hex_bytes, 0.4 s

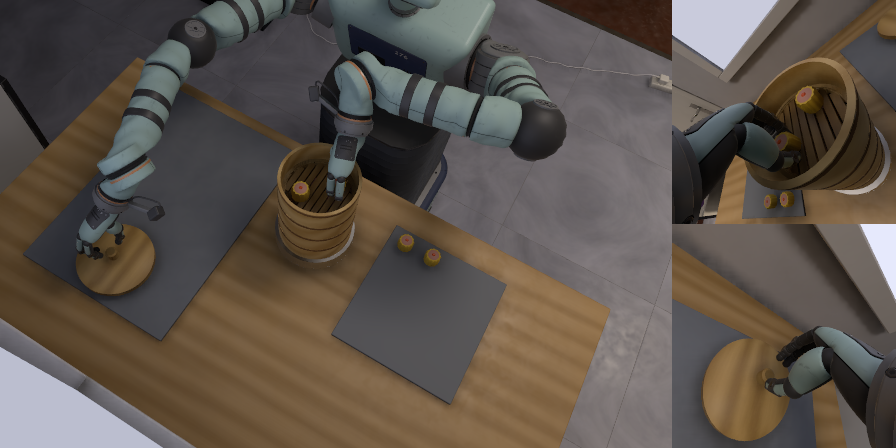R -358 1027 446, 1 100 0, -79 0 -61, 28, tips 12 19 104, 18 60 106, 4 59 105. L 64 919 537, 0 100 0, 16 0 99, 21, tips 13 -23 104, 18 -57 105, 3 -57 104. Base. Camera 1916, 6 89 44, 100 -7 0

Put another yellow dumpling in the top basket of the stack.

800800800800800800A5A8008008008008008008008008008008008008008008008C77EF8C88128027598117FF78080A800800800
